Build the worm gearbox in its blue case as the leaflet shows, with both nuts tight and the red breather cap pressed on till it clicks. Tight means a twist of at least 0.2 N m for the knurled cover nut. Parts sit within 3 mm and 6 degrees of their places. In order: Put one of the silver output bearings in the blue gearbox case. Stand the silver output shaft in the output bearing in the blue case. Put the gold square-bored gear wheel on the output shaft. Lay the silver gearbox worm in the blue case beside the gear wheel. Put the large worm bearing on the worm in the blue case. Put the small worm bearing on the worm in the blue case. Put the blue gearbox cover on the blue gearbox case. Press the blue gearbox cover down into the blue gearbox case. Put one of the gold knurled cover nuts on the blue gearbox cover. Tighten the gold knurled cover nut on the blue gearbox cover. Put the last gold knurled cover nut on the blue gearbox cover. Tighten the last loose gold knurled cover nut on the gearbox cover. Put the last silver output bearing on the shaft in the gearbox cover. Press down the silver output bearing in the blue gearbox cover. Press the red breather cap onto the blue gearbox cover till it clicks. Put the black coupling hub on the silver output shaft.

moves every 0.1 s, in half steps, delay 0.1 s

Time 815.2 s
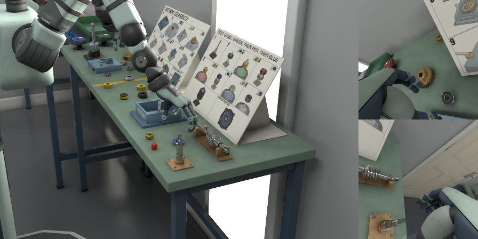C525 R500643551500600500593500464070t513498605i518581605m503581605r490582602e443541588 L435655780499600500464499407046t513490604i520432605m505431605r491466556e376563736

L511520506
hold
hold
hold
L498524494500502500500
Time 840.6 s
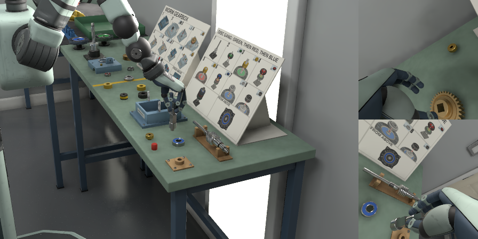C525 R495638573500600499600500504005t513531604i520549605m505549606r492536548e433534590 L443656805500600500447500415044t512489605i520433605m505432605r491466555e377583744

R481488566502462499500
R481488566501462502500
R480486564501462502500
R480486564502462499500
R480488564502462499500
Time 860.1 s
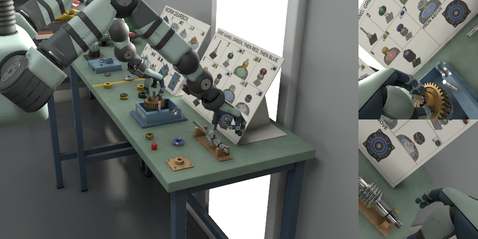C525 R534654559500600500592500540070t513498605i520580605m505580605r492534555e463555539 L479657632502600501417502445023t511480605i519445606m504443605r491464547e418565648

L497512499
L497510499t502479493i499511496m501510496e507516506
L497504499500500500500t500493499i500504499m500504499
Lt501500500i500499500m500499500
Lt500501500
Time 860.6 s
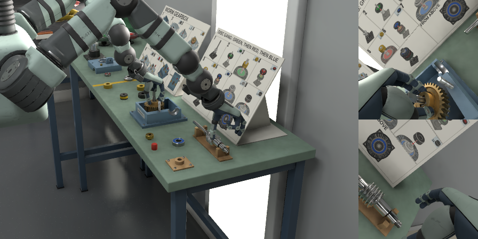C525 R534653559500600500592500540070t513498605i520580605m505580605r492534555e463555539 L479659632502600501417502445025t511481605i520445606m504443606r491464547e419567649

Li499499500m500499500
Lt500501500i499499500m500499500
Lt500502500i499497500m500497500
Lt501506500i500492500m500493500r500501502
Lt501509500i501490500m500491500r500501504
Lt502510500m501492500r500500505
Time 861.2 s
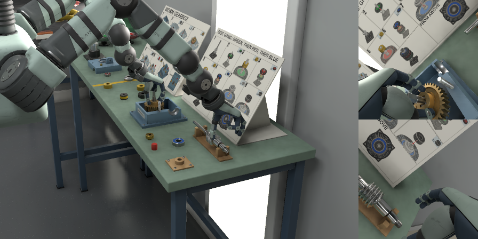C525 R534654559500600500592500540070t513498605i520580605m505580605r492534555e463555539 L479659632502600501417502445034t511485604i519438606m504437606r491465548e419567649

Lm501494500r500501505
Lt502505500r500501504
Lt501502500r500501503
Lt500499500m501498500r500500502
Lm501500500
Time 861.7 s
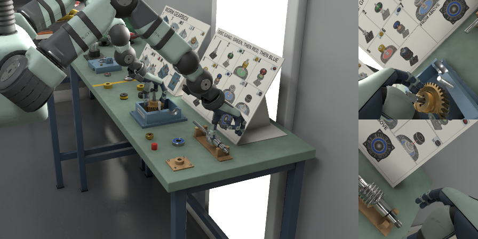C525 R534653559500600500592500540070t513498605i520580605m505580605r492534555e463555539 L479659632502600501417502445048t513492604i520432606m506430605r491466555e419567649

Lt500495500i500502500m500502500
Lt500491500i500505500m500504500r500500499
Lr500500498
Rt500499500i499502500m500495499 Li500504499
Rt500496500i497505500m499477493 Lr500500498
Rt500494499i495507499m499461475 Lt500492499i500502499m500501499r500500498
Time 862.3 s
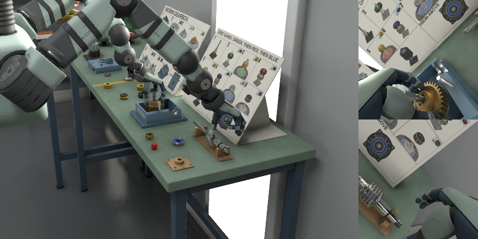C525 R534653558500600500592500540069t512496605i519583605m505572604r492534555e463555539 L478659632501600501417502445041t513489605i520437605m506434605r491466553e419567649

Rt500493499i494506499m500465462 Lt500491499m500502499r500500498
Lt500490499i499502500r500499498
Lt500489499m500502500
Rm500498494 Lt501488499i500502500r500499498
Rm500499496 Lt501488498i500502500m500502500
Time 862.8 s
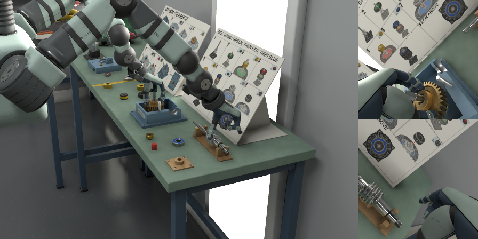C525 R534653558500600500592500540060t512490603i513587604m505537565r492534555e463556539 L478659631501600501417501445037t513488605i519439605m506437604r491465550e419567649

Lt501487498i500503500m500502500r500500498
Lt501489499i500501500m500501500r500499498
Lt500493499i500499500m500499500
Lt500496499i500498500m500497500
Lt500498499i500497500m500496500
Lt500499500i500496501r500501501
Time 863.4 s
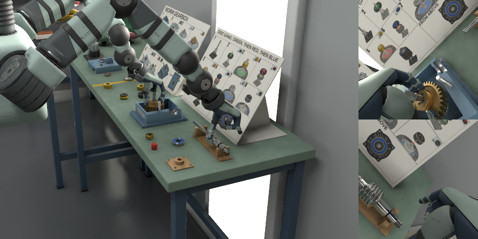C525 R534654558500600500592500540060t512490603i513587604m505536563r492534555e463556539 L478659632501600501417501445039t513488604i519438605m506435604r491464548e419567649

Lt500499500i500497500r500501502
Lt500500501i500497500m500498500r500501503
Lm500498501r500501503
Lr500501503
Rt500502501i500499500 Lt500500499
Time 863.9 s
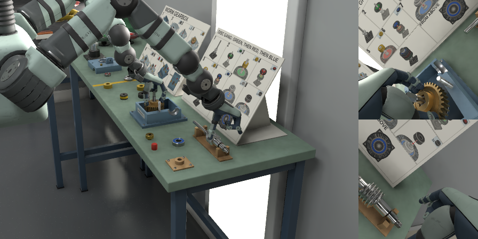C525 R534654559500600500592500540060t512490603i513587604m505536563r492534555e463555539 L479659632501600501417502445044t513490605i519435605m506432605r491466551e419567649

Rt500509501i500496501 L498482501i500499500r500500502
Rt500512501i500493500 L498454501
Rt500513501i500493500 L502428495t500502500i500497500m500498500
Rt500511500i500492499 L508416488500502500500t500506501i500492501m500494500r500500502
Rt500511500i500492500 L528436472500504500500t500510501i500487501m500490500r500501502
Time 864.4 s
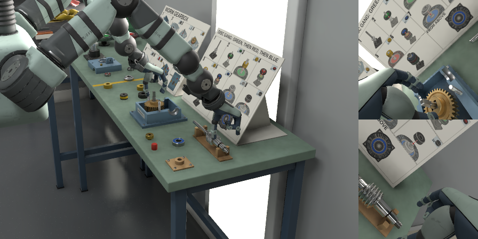C525 R534653559500600500592500540039t512504605i513576606m505536563r492534555e463555539 L480646631502600501416502445049t513492604i520431605m506429605r491466554e414559648

Rt500511500i500490500 L555470453500508500500t500510500i500488500m500490500
Rt500511500i500489500 L573494439501510502500
Rt500509500i500489500 L578500435499512503500
Rt500498500i500498500 L575504434498512501500
Rt500503499i500494499m500500498r500500499 L570512438499512498500e551538444
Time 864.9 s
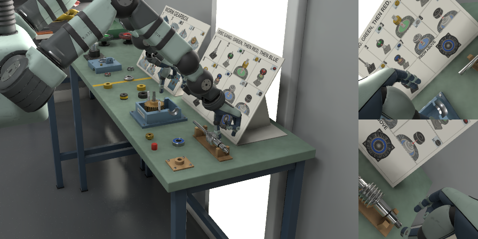C525 R534654558500600500592500540019t512517605i513562606m505536563r492534555e463555539 L499643616500600500412500453070t513502604i520419605m506420605r491467555e425561633

Rt500501500i500497500m500501500r500500501 L565526442499510498500e551550444
Rt500504500i500496500 L561542446500508500500
Rt500502500i500498500m500500501r500500501 L552548456500508500500
Rt501507499i501493499m500500498r500500498 L540544465500506500500
Rt500500499i500499500m500499500r500500499 L524528480499504498500
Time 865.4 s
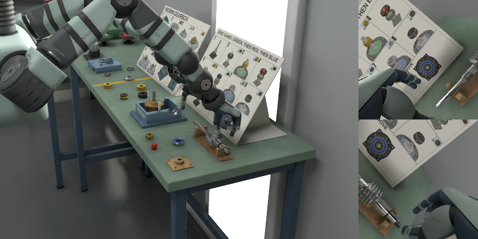C525 R534654558500600500592500540014t513521604i513557605m505537562r492534555e463555539 L514654603499600500408499460070t513502604i520419605m506420605r491467555e436574619

Rt500504499i500496499 L507510491
Rt499499500i499502500m500500501r500500501
Ri499502500
Rt500498501
hold
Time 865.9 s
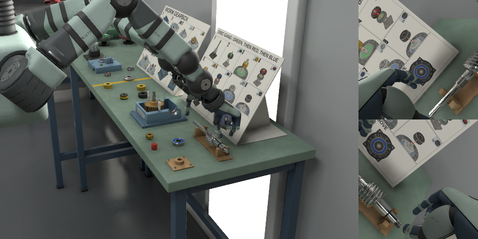C525 R534654558500600500592500540014t512521604i513557605m505537562r492534555e463555539 L516655601500600500408500461070t513502604i520419605m506420605r491467555e437576617

hold
R497500503 L497500503
hold
hold
L496498501
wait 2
Lt500501500i499498500m499506499
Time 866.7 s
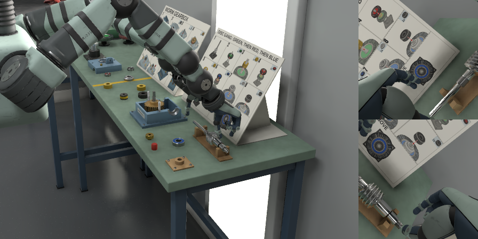C525 R534654559500600500592500540014t513521605i513557605m505537562r492534555e463556539 L516655602500600500408500461070t513502604i520419605m506420605r491467555e437576618

Lt500504500i497496500m498521493
Lt500507499i495494499m499538476
Lt500507499i494494499m500535463
hold
hold
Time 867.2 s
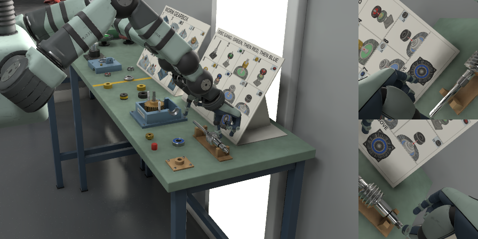C525 R534654559500600500592500540014t513521605i513557605m505537562r492534555e463556539 L516655602500600500408500461061t512510603i513412604m505462571r491467555e437576618

Lm500502494
Lm500501495
Lt500498501i500502501
R498502501 L496502501t500495501i500506501
R498506501 L496506501t500492501i500509501
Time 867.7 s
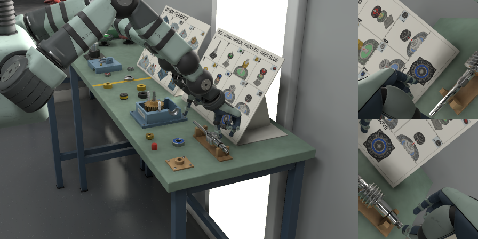C525 R534654559500600500592500540014t513521605i513557605m505537562r492534555e463556539 L516655602500600500408500461057t512509604i513416605m505464563r491467555e437576618

R498506501 L496508501t500489501i500510500
R496506501 L496506500t500490501i500510500
R496506500 L496506500i500510499
R496506500 L496506500t500495499i500510500
R498506501 L496506501t500493499i500510500
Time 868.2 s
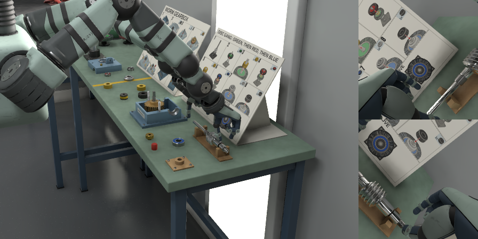C525 R534656559500600500592500540014t513521605i513557605m505537562r492534555e464557539 L516658602500600500408500461035t513496605i513432605m505464563r491467555e437577618

R498508501 L496506501t500492499i500510500
R498508501 L496508501t500491500i500505500
R498506501 L496506500t500491500i500504500
R498506501 L496506500t500499500i500501500
R497506499 L496506500t500497499i500507499m500500499r500500499
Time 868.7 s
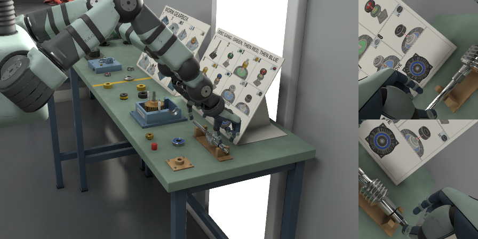C525 R534659559500600500592500540014t513521605i513557605m505537562r492534555e465559540 L515660602500600500408500461019t513484605i513441605m505464562r491467555e438578618

R496506500 L496506500t500499500i500502500m500499500r500499500
R496506501 L496506500t500495500
R496506501 L496508501m500500501r500500501
R498506501 L496508501t500498500i500502500
R498508501 L496506501t500494499i500507499m500500499r500500499
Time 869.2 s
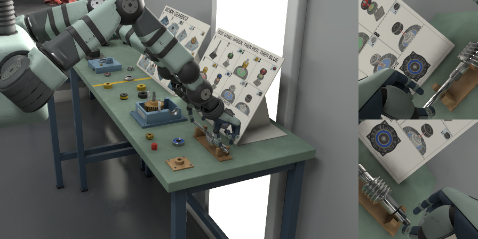C525 R534661559500600500592500540014t513521605i513557605m505537562r492534555e466560540 L515662602500600500408500461015t513481604i513443605m505464563r491466556e438579618

R498508501 L496506500t500498500i500499500m501500500r501500500
R497508499 L494508500
R497510499 L494512502m500500501r500500501
R498518501 L496518501
R496524501 L498522501
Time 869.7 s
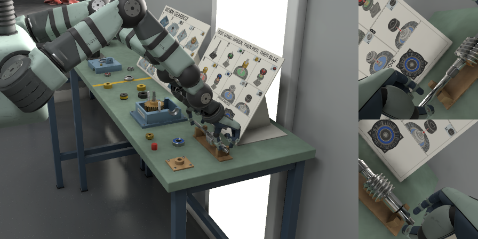C525 R534665559500600500592500540014t513521605i513557605m505537562r492534555e467563540 L515666602500600500408500461013t513479604i513442605m505464563r492466556e439581618

L498514501
R498502501
hold
Rt500503500i500499500 Lt500497500i500502500
Rt500506500i500496500 Lt500494500i500505500
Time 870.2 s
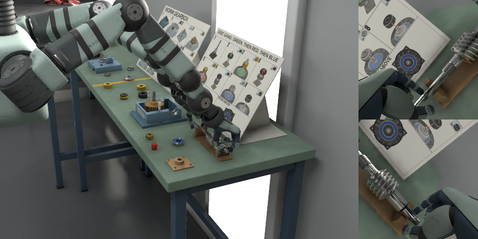C525 R534667559500600500592500540013t513521605i513557605m505537562r492534555e468564540 L515668602500600500408500461013t513478604i513443605m505464563r492466556e439583618

hold
Rt500505500i500496500 Lt500495500i500505500
Rt500505500i500496500 Lt500496500i500506500
Rt500505500i501496500 Lt500496500i500506500
Rt500505500i501496500 Lt500495500i501506500
